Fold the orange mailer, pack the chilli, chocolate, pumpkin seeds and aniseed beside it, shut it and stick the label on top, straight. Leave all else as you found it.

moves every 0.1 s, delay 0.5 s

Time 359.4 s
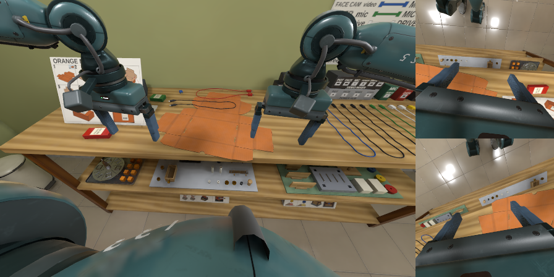C544 R543564318500600500402500520110e608521280 L452562317501600500402501521110e389495279 E512544

hold
R500497500 L500497500
R500491500e500491500 L500491500e500491500
R500483500e500482500 L500482500e500482500
R500476500e500477500 L500476500e500477500
R500474500e499477500 L500474500e500477499
R500476500e500477500 L500476500e500478499
R500478500e500478500 L500478500e500479500
R500482500e501481500 L500483500e500480501
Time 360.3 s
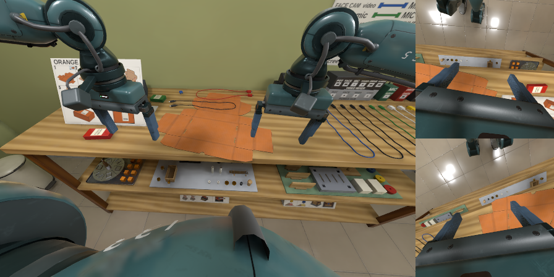C544 R543564318500600500402500520110e608522280 L452562317501600500402501521110e389497278 E512544

R500490500e501486500 L500491500e500484502
hold
hold
hold
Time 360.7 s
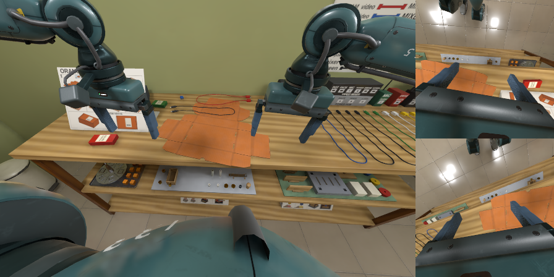C544 R543563318500600500402500520110e607522280 L452561317501600500402501521110e389496278 E512544

hold
hold
L500499500 B501498500
B505494501
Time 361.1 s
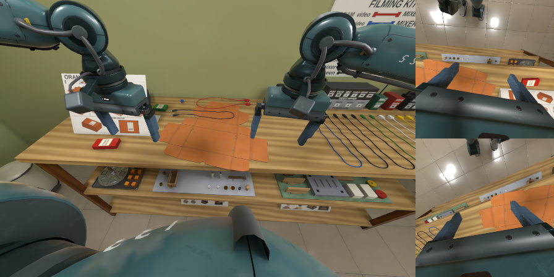C544 R543565318500600500402500520110e608521280 L452563317501600500402501521110e389495279 E512544

B511488503
B516481504
B520475505
B524471505
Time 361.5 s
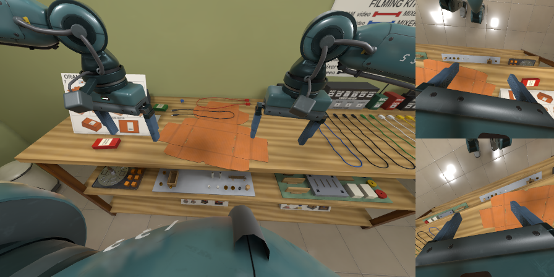C544 R543564318500600500402500520110e608522280 L452563317501600500402501521110e389495279 E512544

B526469506
B528466507
B529465507
B529465507
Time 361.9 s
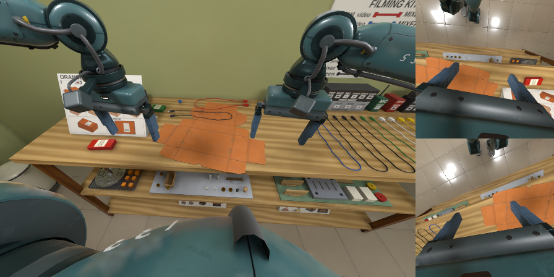C544 R543564318500600500402500521110e606521279 L452563317501600500402501521110e387495278 E512544

B528467507
B526469507
B523473505
B519477504
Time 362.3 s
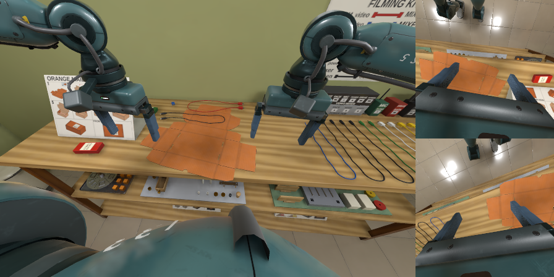C544 R543564318500600500402500520110e606521278 L452563317501600500402501521110e387495278 E512544

B514483503
B509489503
B504495501
hold
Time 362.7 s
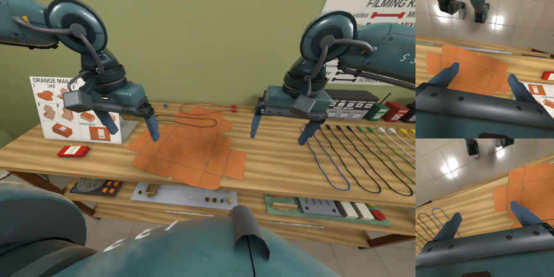C544 R543565318500600500402500520110e606521278 L452563317501600500402501521110e387495278 E512544

hold
hold
hold
hold
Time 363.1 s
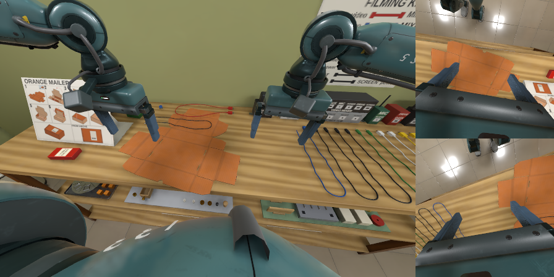C544 R543565318500600500402500520110e607521280 L452563317501600500402501521110e388495278 E512544

L499500500
L497500501500499500500
L494499503501498500500
L491499504501498500500e496500493
L488499505502497500500e496500491
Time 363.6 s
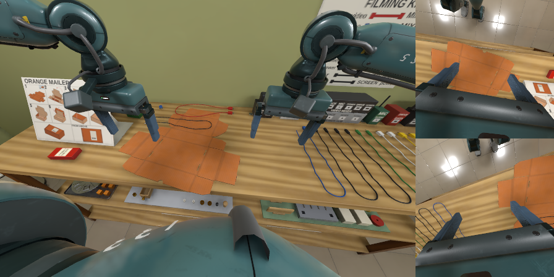C544 R543564318500600500402500520110e608521280 L452563317501600500402501521110e388495278 E512544

L485498506502496500500e494502489
L481499507502495500500e492504488
L478499507503495500500e490505486
L476499507503494500500e489506484
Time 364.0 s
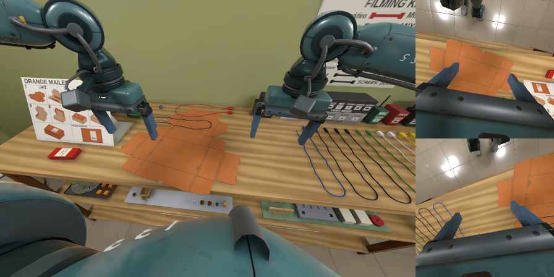C544 R543564318500600500402500520110e608521280 L450562318501600501402501519110e388496278 E512544

L474500506502494499500e489508483
L473502506502494499500e488511483
L472504506502493499500e488512484
L471506504502493498500e488514483
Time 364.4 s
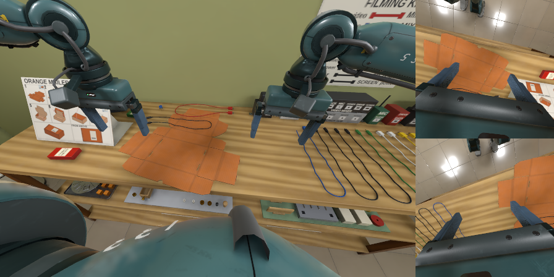C544 R543564318500600500402500520110e608522280 L443562321501600504401501513110e385497273 E512544

L472508503502494498500e487517483
L473510502501495498500
L475513502500496498500
L477516502500497497500e489523489
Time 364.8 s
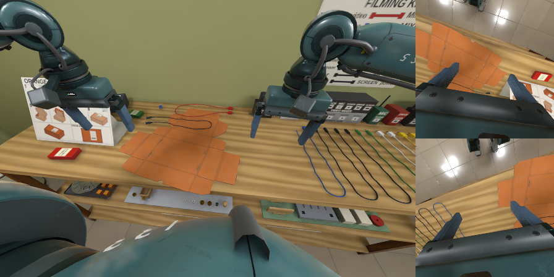C544 R543564318500600500402500520110e608521280 L432562324503600508400502504110e380501266 E512544

L481518501500497497500e489527492
L484520501499499497500e491527495
L488522502499500498500e492526497
L492523502499501498500e494526501
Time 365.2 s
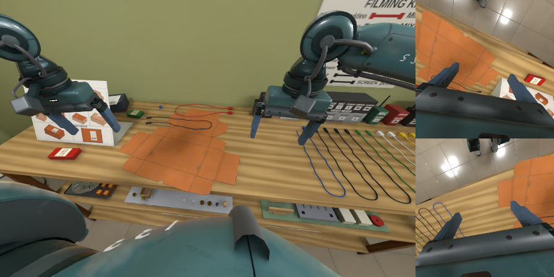C544 R543565318500600500402500520110e608522280 L420566325506599510400506495110e374509259 E512544

L496523503498503498500e495526505
L498523504498504499500e497525509
L501522504498505500500e498523510
L504521505499506500500e500518512
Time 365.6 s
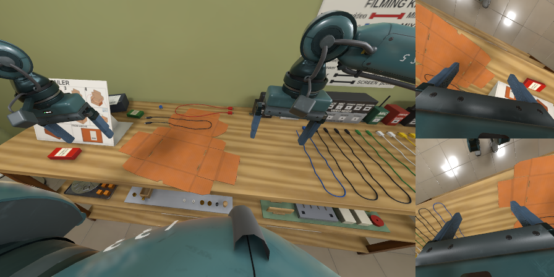C544 R543564318500600500402500520110e608521280 L412574326511599510401511493110e370519255 E512544

L505520506499506501500e500516513
L505519506499507502500e501513514
L506516506499508502500e501511515
L506514507499508503500e503508515
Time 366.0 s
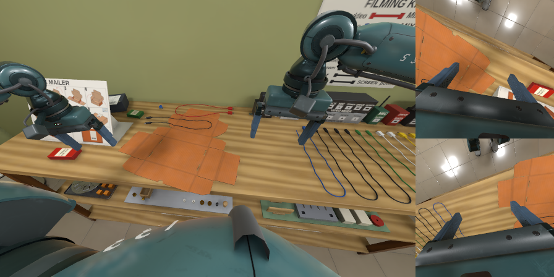C544 R543564318500600500402500520110e608521280 L411584327513599507401514497110e368530257 E512544

L505512507499507504500e504506516
L504511507499507504500
L503509506500507504500
L502507506500506505500e503503512
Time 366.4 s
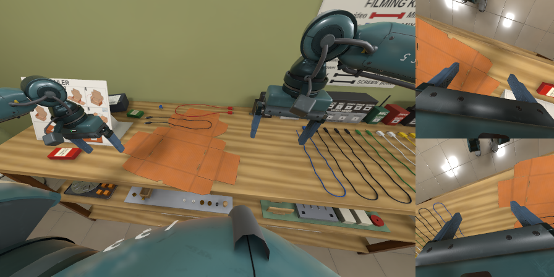C544 R543564318500600500402500520110e608521280 L413593330512599504401512508110e368538264 E512544

L501505506500506505500e503502512
Re500499499 L500504506500505505500e504496511
Re500500499 L499503505500504504500e503495509
L499502506501504504500e503496508
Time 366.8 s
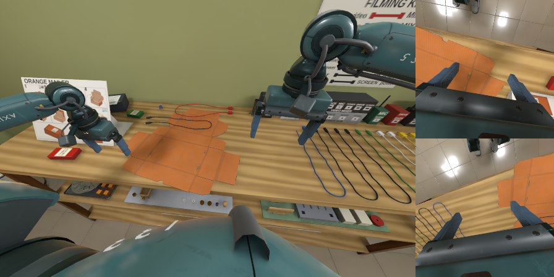C544 R543564318500600500402500520110e608521280 L415598333506600502402506519110e370541270 E512544

L499502504500504504500e503498507
Re500499499 L499501502500503503500e502497505
L499501502500502502500
hold
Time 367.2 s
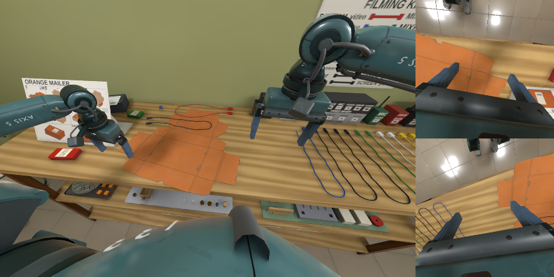C544 R543565318500600500402500520110e608522280 L415601335501600501403500525110e371542273 E512544

hold
hold
R483520498500501499460 L486506511500500500460
R465540496500503499460 L474513521500500500460
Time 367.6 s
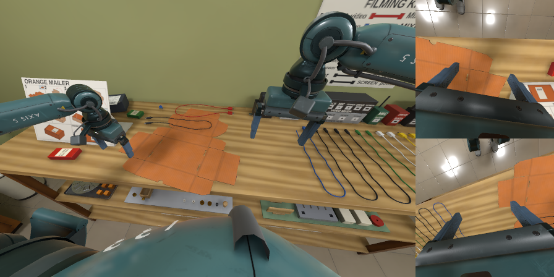C544 R543565318500600500402500521110e608521280 L415601337496600502405495530110e372540276 E512544

R456548496499503499460 L472523522500500500460
R457546496499503499460 L479530517500500500460
R459546494500503498460 L488536509500500500460
R460547494500503498460 L495538503500500501460
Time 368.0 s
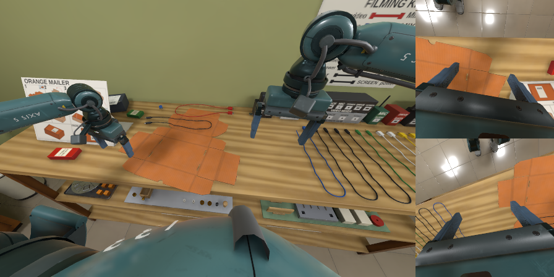C544 R543565318500600501402500521110e607521280 L414601338495600502405495531110e372539277 E512544

R461549495500503499460 L499525501501500501460
R464551496499503500460 L500509500501500500460
R477555497500503500460 L501500499500500500460
R490555499500502500460 L500499499500500500460
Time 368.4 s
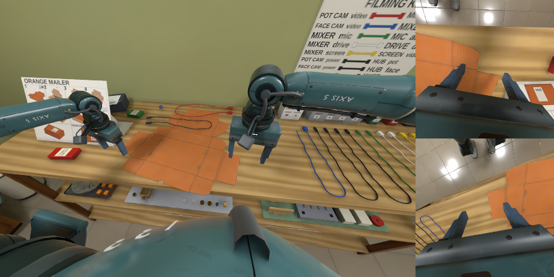C544 R525586316503600499403503525075e596528290 L404611346495600501405495531079e373540279 E512544

R497536500500500500465 L501499500500500500462
L500500500
L500500500
R501500500
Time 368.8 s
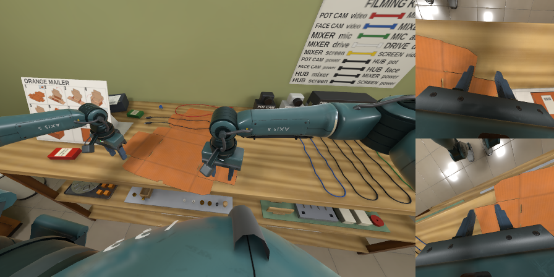C544 R508610314505600498405505530035e578542299 L403620347495600501405495531038e374542282 E512544

R501500500
R500502500 L500502500
R498512501 L502513501
R497522501 L503523502
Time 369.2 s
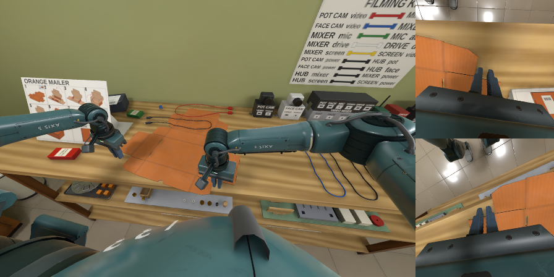C544 R507620314505600498405505530003e576547300 L403620347495600502405495531007e374542282 E512544

R498521501 L502521502e504500509
R499513500 L500513500
R500506500 L501505500
hold
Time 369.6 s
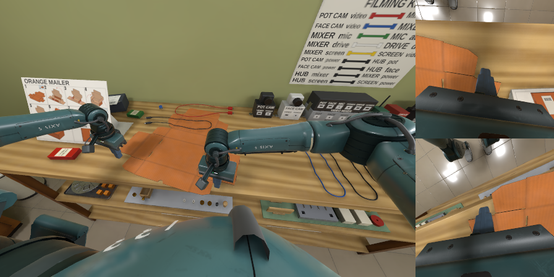C544 R507622314505600498405505530000e575548300 L404622347495600501405495531000e374542283 E512544

hold
R497502500 L503502498
R495501500 L506500497
R493500501 L507500497
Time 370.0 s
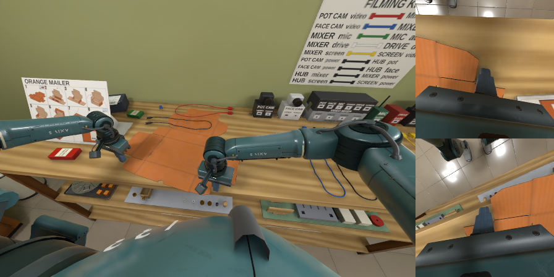C544 R506628315505600499405505531000e574551300 L404628348495600502405494530000e376543285 E512544

R493500501 L505500498
R496498501 L503497499
R499496500 L502495499
R503496499 L506496499
R509497497 L512498497
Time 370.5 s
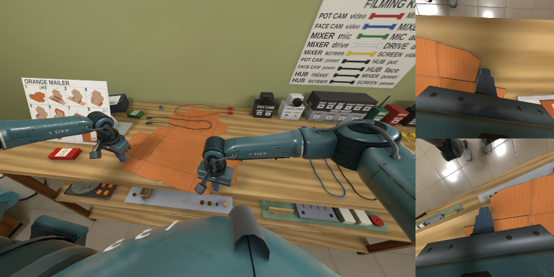C544 R506627314506600498405506531000e573551300 L405628347495600502405494530000e376543285 E512544

R518499494 L521499494
R527500491 L529500491
R534499489 L536500489
R539499487 L541499488
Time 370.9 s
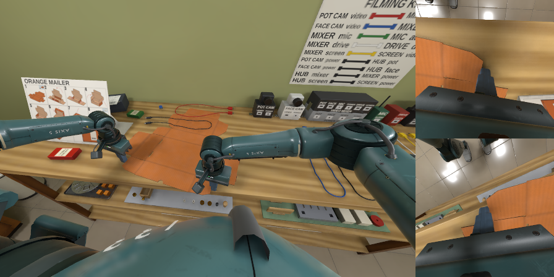C544 R504627314505600498405506531000e572551300 L406627346494600501405494530000e376542285 E512544

R541499486 L543499487
R540500486 L543500486e512500518
R536499488 L538500488e511497517
R531499490e528493482 L533500490
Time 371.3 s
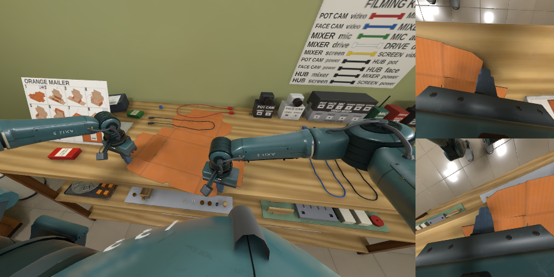C544 R512626312505600498405506530000e580550298 L414627344494600501405494530000e377543287 E512544

R522499492e519492487 L524500493500500499500
R513499495e513494491 L515500495
R505497498e507498495 L508498498
R501494500500500501500e502497498 L504494499
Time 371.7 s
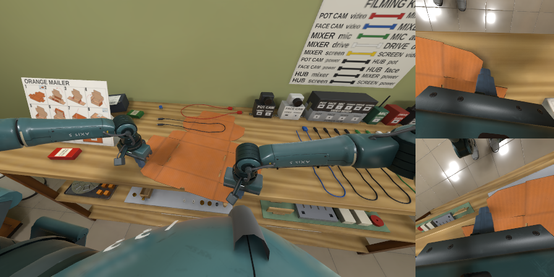C544 R531626306505600498405506530000e599547289 L433627337494600501405494531000e382543295 E512544

R497488501 L504488500500500498500
R494482502 L505483499
R491479503501500502500 L508480498500500498500
R489480504 L510480497
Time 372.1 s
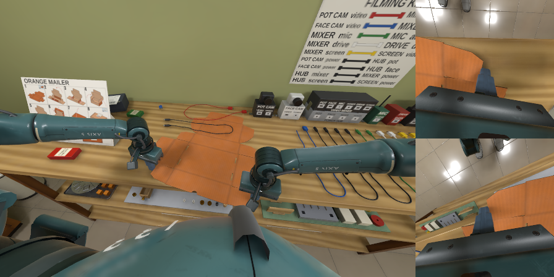C544 R539626303505600498405505530000e605545285 L441626335494600501405494530000e385542298 E512544

R488484504501500502500 L511484497
R491489503 L508490498
R504502499500500500500 L495504502
R516515495499500499500 L483515506500500501500
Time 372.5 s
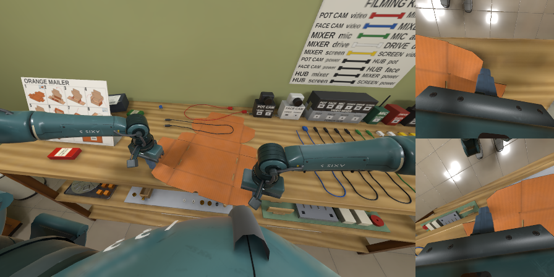C544 R539621303505600498405505531000e605543285 L443622334495600501405495530000e384541298 E512544

R515513495 L484513505
R506504498500500499500
hold
hold
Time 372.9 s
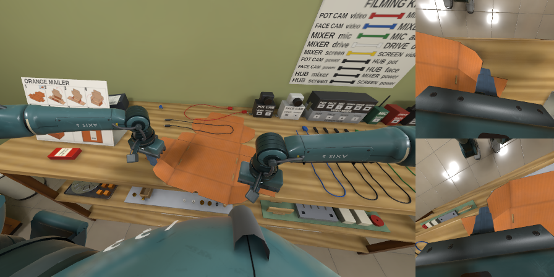C544 R536614304503600499405504531000e604539286 L447615333496600501405496530000e385539299 E512544

R503513499 L497513501
R504524498 L496524501
R499519500500500501500 L501519500
R493505503501500502500 L506506499500500499500
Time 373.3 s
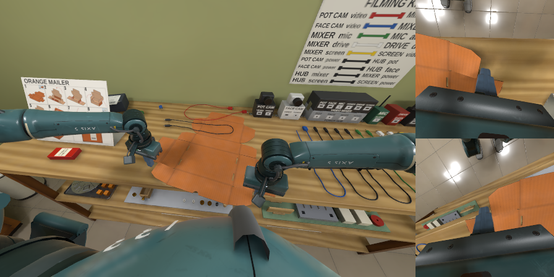C544 R540619303505600498405505531000e607541284 L442619335495600501405495530000e383541297 E512544

R492492503 L509492497
R491484503 L510483496500500499500
R487479505501500501500 L514478496500500498500
R482477506501500502500 L518478495
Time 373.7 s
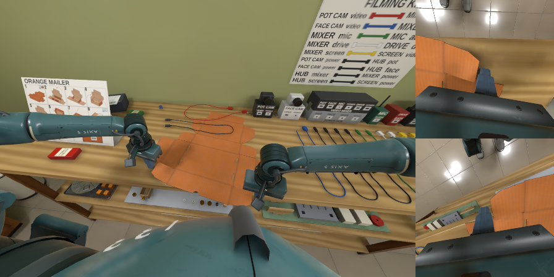C544 R541624302505600498405506531000e607544284 L441624335495600501405495530000e384542297 E512544

R478479508 L522480494499500498500
R475482509500500502500 L526482493499500498500
R472487510501500503500 L528487492500500497500e512492512
R472491510 L529491491e514494514
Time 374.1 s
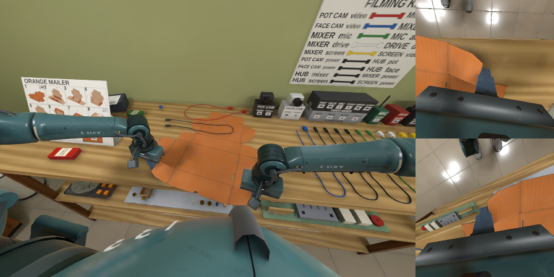C544 R538622304504600499405504531000e605544285 L444622334496600501405496530000e385542298 E512544

R472496509501500503500 L528496491499500497500e513499513
R472501509502500505500 L527501491498500495500e512503511
R473507509502500506500 L526507492498500494500e511505510
R475512508502500506500 L526512492498500494500e513506511
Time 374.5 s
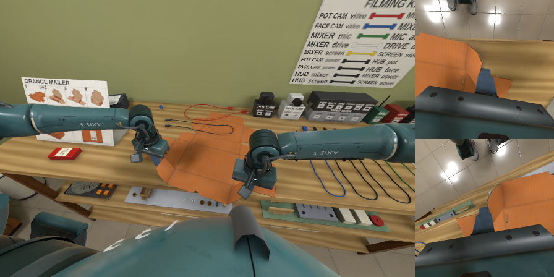C544 R530613306502600499405502531000e600540289 L452613332498600500405498530000e387540301 E512544

R477517507502500505500 L524517493498500494500
R480520507502500505500 L520521493499500495500
R484522505501499505500 L515523494499500495500
R489522503501499505500 L511522496499500496500
